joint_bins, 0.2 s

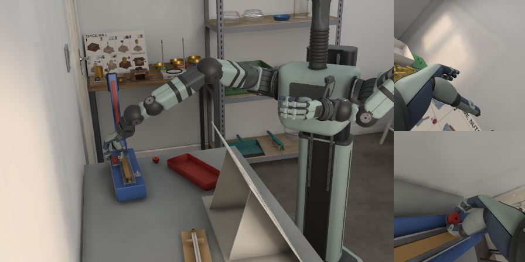R joints 115 10 -32 62 14 -41 59, 569 -544 81, 0 -1 -100, 2 -100 1, 32, tips 13 17 104, 20 62 105, 5 61 105, -9 34 55. L joints 143 34 20 137 -60 50 0, 486 49 355, 37 -91 17, -92 -39 -10, 81, tips 13 10 103, 18 -89 104, 3 -89 105, -11 -90 102. Torso joints 665. Base. Camera 1606 509 755, -77 -52 -37, -54 84 -4

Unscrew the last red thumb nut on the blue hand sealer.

127 128 128 126 128 126 129 101 128 128 128 128 128 128 128 128 128 128 128 128 128 128 128 128 128 128 128 255 128 128 128 128 128 128 128 128 128 128 128 128 128 128 128 128
